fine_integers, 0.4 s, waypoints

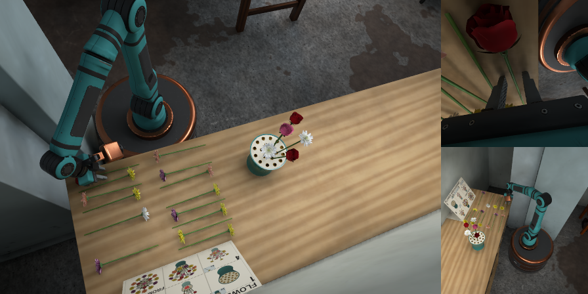R 378 -320 818, 7 37 -92, -98 19 0, 28. Base. Camera 832 -183 1968, -26 28 -92, 51 85 11
37766,-31997,81843,-17990,21694,3525,2835,0,0,0

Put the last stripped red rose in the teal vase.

37725,-31774,81764,-17988,21691,3524,2835,-5,-10,0
